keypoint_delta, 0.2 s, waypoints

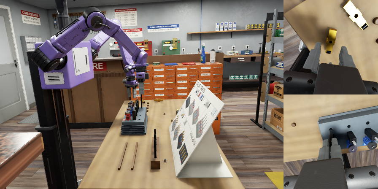R -14 287 1195, 0 100 0, -7 0 -100, 7. L -94 395 1533, 0 100 0, 77 0 -64, 42. Base. Camera 474, -1 25 97, 100 5 0

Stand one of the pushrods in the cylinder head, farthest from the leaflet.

R500518500500499494501499507 B500500500
